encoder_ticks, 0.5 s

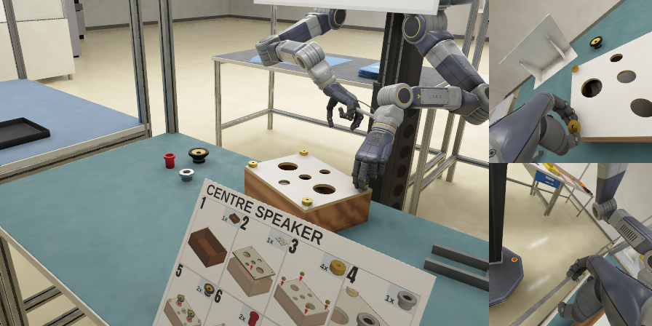R joints -5 69 -78 71 99 -76 -62, 346 163 1003, 0 0 -100, -67 74 0, 50, tips 14 14 124, 23 79 125, 6 80 125, -10 40 66, -22 39 59. L joints 83 51 -88 97 30 -65 36, 492 395 935, 0 0 -100, -93 -36 0, 19, tips 15 -27 124, 24 -61 126, 6 -59 125, -10 -41 58, -21 -40 53. Torso joints 670. Base. Camera 1300 1060 1433, -50 -76 -41, -84 55 1
1987,2838,1166,2854,3169,1187,1342,50,14,14,124,23,79,125,6,80,125,-10,40,66,-22,39,59,2987,2623,1050,3154,2388,1304,2458,19,15,-27,124,24,-61,126,6,-59,125,-10,-41,58,-21,-40,53,670,0,0,2048

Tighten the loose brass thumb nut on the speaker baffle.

1987,2838,1166,2854,3169,1188,1343,51,14,14,124,23,79,125,6,80,125,-10,40,66,-22,39,59,2987,2752,1044,2977,2983,1412,1642,3,16,-42,120,22,-50,122,6,-52,122,-10,-43,56,-21,-41,52,670,0,0,2048
